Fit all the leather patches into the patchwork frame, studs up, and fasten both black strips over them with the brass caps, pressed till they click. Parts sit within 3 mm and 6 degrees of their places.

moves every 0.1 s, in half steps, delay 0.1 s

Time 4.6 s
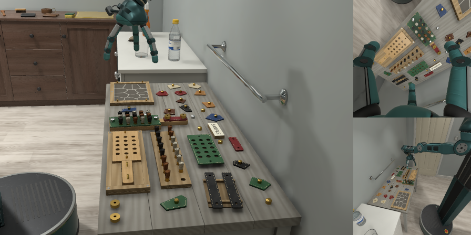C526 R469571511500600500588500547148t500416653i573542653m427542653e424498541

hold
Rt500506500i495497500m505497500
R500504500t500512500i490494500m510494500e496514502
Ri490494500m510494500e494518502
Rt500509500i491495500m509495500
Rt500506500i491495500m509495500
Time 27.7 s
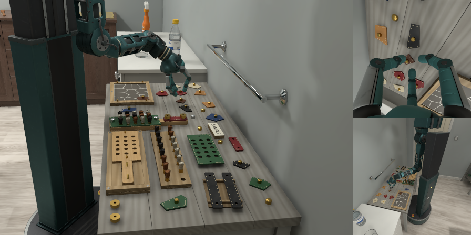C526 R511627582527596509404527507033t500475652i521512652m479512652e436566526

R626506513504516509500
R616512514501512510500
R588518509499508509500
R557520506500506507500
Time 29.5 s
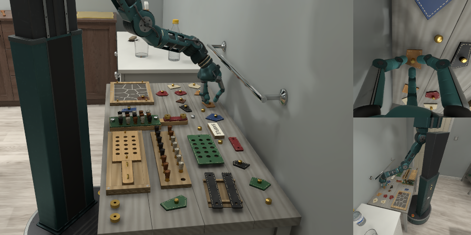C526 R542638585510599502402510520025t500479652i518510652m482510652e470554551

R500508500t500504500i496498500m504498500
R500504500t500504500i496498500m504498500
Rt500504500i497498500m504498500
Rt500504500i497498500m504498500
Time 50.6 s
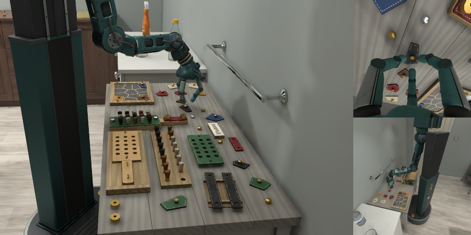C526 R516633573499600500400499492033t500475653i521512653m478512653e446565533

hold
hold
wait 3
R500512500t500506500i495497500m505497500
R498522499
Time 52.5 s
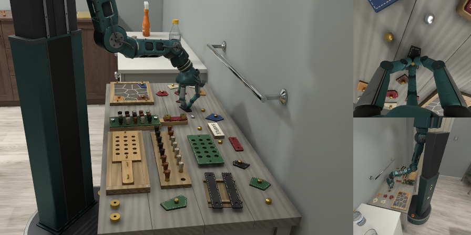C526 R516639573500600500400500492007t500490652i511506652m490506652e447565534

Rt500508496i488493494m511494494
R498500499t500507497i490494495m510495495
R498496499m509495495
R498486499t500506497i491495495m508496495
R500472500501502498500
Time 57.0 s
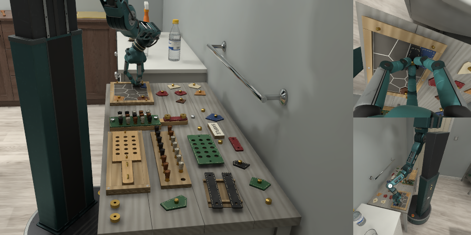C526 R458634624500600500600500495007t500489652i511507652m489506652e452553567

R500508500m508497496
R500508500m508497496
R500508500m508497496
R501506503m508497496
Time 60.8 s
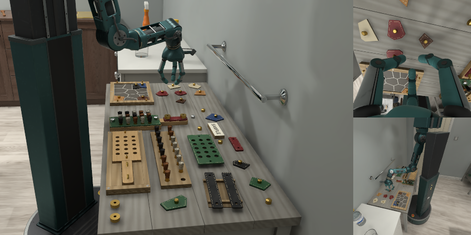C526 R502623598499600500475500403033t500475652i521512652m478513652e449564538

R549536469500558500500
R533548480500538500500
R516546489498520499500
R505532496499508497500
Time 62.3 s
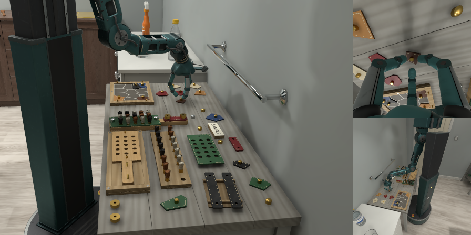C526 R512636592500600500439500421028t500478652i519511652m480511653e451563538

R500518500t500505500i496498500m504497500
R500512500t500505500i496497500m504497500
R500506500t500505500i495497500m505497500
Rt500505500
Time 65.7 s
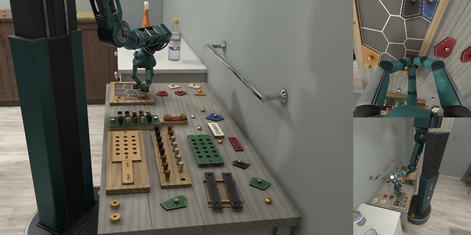C526 R471632598500600500600500492008t500489652i511506652m489507652e449562544

R501504498
hold
R500500500
hold
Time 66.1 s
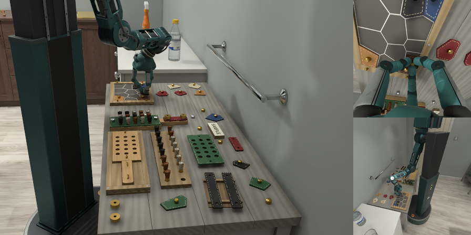C526 R471634598500600500600500492008t500489652i511506652m489507652e449562544

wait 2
R499502502
R498502503
R495504504
R495504504
R496506502
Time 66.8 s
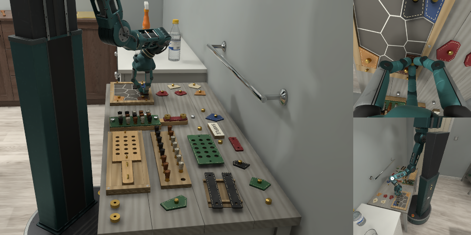C526 R470634598500600500600500492008t500489652i511506652m489507652e449562545

R499508502
R500508500
R500508500
R503506499
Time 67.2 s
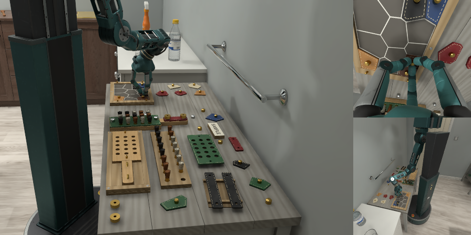C526 R469636599500600500600500492008t500489652i511506652m489507652e450562545

R504504498
R505502496
R505502496
hold
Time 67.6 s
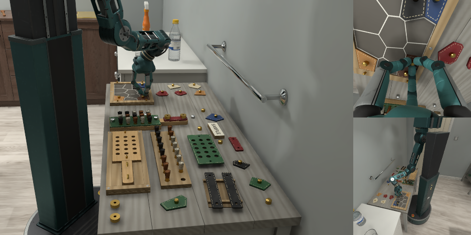C526 R470637598500600500600500492008t500489652i511506652m489507652e450562545

R501502498
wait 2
Rt500503498i497498498m504498498
R501500498t500501500i499500500m501500500
Rt500499500i501500500m499501500
R501498498t500498500i501501500m498501500
R500494500t500497500i502501500m498501500
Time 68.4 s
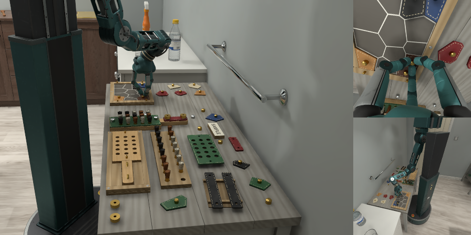C526 R470637598500600500600500492010t500488653i512507652m488507652e450562545

R500490500t500497500i503501500m498501500
R500484500t500491500i507504500m493504500
R502476504504500498500t500490500i508505500m492505500
R508464510514498492500
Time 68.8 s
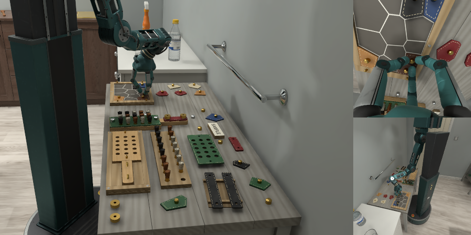C526 R471634598500600500600500492020t500482652i516509652m484509652e450562545

R518450516525494485500
R541438518538486476500t500498500
R562432514545476464500
R580440499538468453500
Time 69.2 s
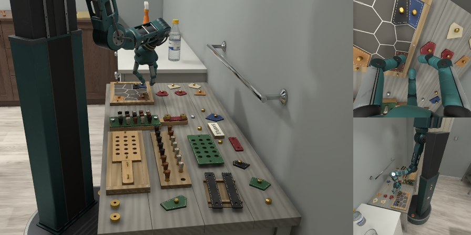C526 R479621602516595527599483500033t500475652i521512652m478512652e445565536

R594450484526464446500
R600460467510462445500
R598468449495462446500
R594472433481464446500
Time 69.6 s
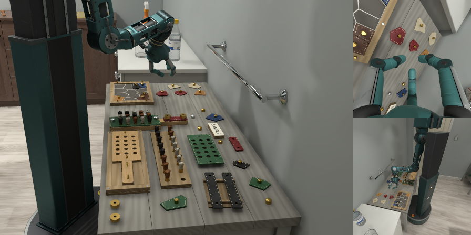C526 R498612598538582544585451519033t500475652i521512652m478512652e443565532

R587474422471468452500
R579474412462470458500
R573474406454472463500
R564476398449472472500
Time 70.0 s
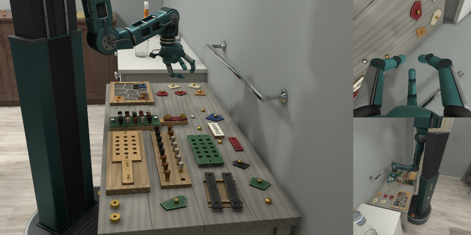C526 R518605578555575536554435554033t500475652i521512652m478512652e443565530

R555476393445470479500
R545476390444468485500
R539476388444468492500
R531478383443466501500
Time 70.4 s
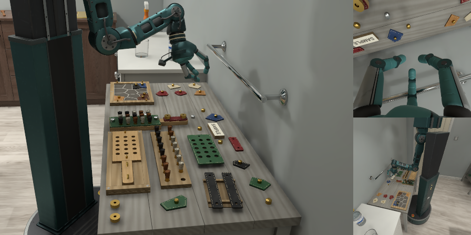C526 R527601557557579522533454582033t500475652i521512652m478512652e444565530

R524478383445464509500
R519478383449460516500
R515478383453456521500
R512480383456452527500
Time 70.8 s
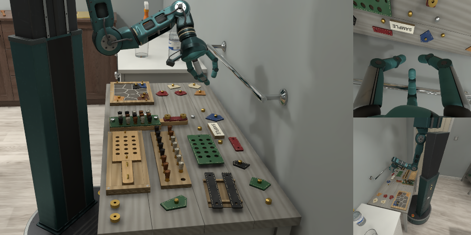C526 R531596532547588505508490599033t500475652i521512652m478512652e446565528

R512480383463450531500
R513478382472446535500
R513480382480444537500
R518480385486444536500
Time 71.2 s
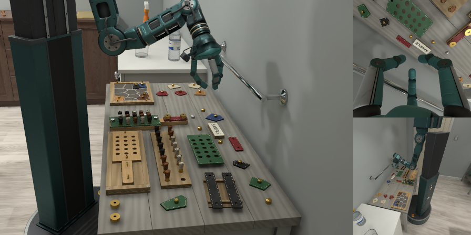C526 R533592507524597497470510595033t500475652i521512652m478512652e452564525

R520480389492446533500
R518482401499452525500
R512486418501460517500
R506490443501472510500
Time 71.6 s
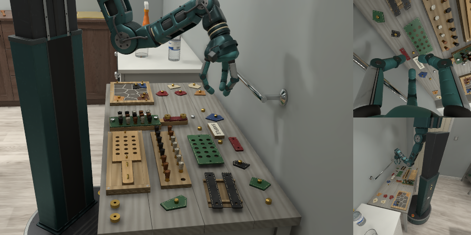C526 R537588483503600500434502575033t500475652i521512652m478512652e466559514

R502492466500482504500
R499496486499492502500
hold
R501500503500500500500
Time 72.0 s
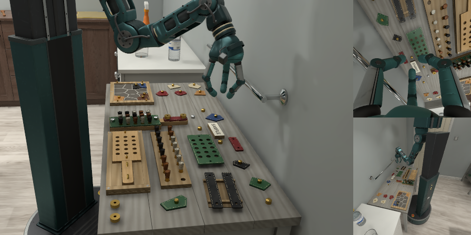C526 R537587478500600500428500569033t500475652i521512652m478512652e468558512

hold
R500500500
R500506500e500506500
R500518500e500518500
R500534500e500532500
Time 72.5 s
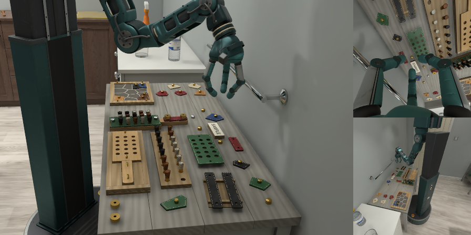C526 R537587478500600500428500569033t500475652i521512652m478512652e468558512

R500544500e499542502
R500554500e497546501
R500550500e497544501
R500542500e500542500
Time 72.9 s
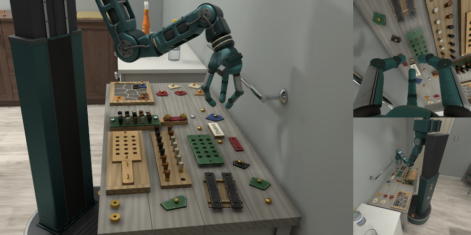C526 R537597478500600500428500569033t500475652i521512652m478512652e468567512

R500538500e500542500
R500540500e500542500
R500542500e500542500
R500544500e500542500
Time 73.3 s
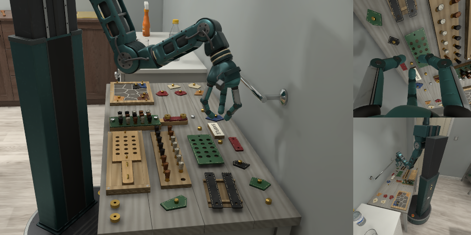C526 R537606478500600500428500569033t500475652i521512652m478512652e468576512

R500542500e500542500
R500540500e500542500
R500542500e500542500
R500542500e500542500
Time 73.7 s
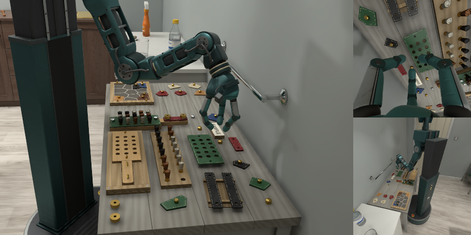C526 R537615478500600500428500569033t500475652i521512652m478512652e468584512

R500534500e503540499
R500522500e505534499
hold
hold
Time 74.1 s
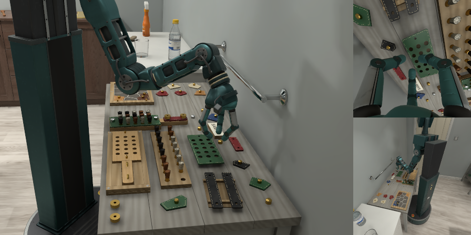C526 R537622478500600500428500569033t500475652i521512652m478512652e468593512

hold
hold
hold
R508502495499498497500
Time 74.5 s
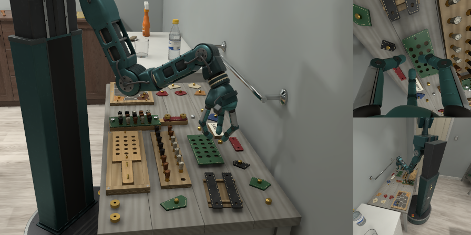C526 R537622478500600500428500569033t500475652i521512652m478512652e468593512

R514504488499494495500
R518506474497488486500
R521510461494484480500
R542522465492486481500
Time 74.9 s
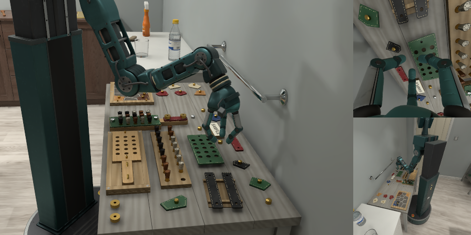C526 R540623474507600498424507565033t500475652i521512652m478512652e468593511

R563532477493488489500
R565538490495492497500
R552536499496496502500
R531530502
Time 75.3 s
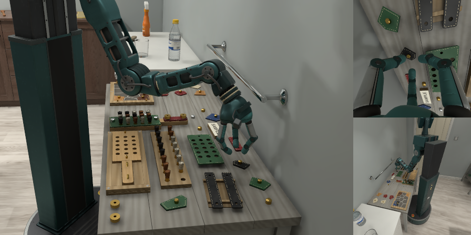C526 R552630470513599495420513558033t500475652i521512652m478512652e470592509

R513522501
R502512501
hold
hold
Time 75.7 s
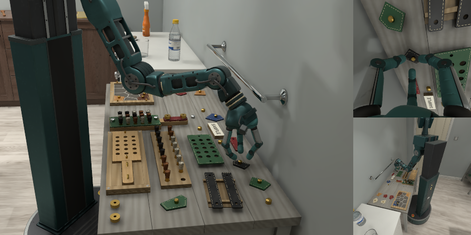C526 R555634470513599494420513558033t500475652i521512652m478512652e473590508

hold
hold
R500500500
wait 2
R503510499502500508500t500505500i496498500m504498500
R503522499507500516500
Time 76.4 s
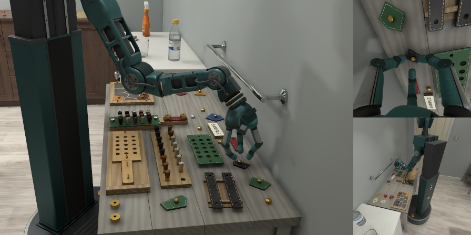C526 R555634470512599495420513558033t500475652i521512652m478512652e474590508

R504526500509498517500t500505500i496498500m504498500
R503524499507500516500t500505500i496498500m504497500
R501516498504500509500t500505500i496498500m504497500
R500510500t500505500i496498500m504497500
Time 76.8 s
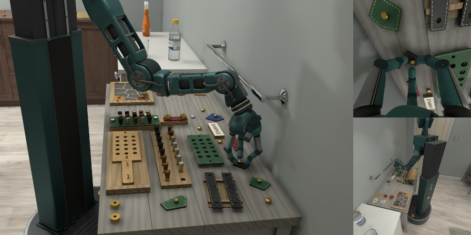C526 R555639470501600499419501558023t500481652i517510652m482510652e479586506

Rt500505500i496498500m501500500
Rt500505500i496498500
Rt500505500i496498500
R500504500t500505500i496498500
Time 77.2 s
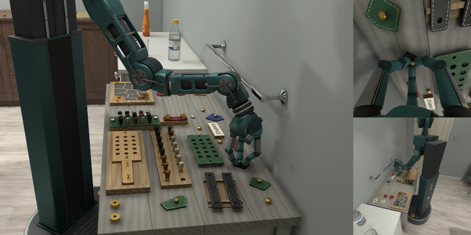C526 R555639470500600500419500558014t500487652i513507652m484509653e480586506

Rt500502499i497498498m505497498
R497504501t500505496i492495495m510494495
Rt500508494i488493492m513492493
hold
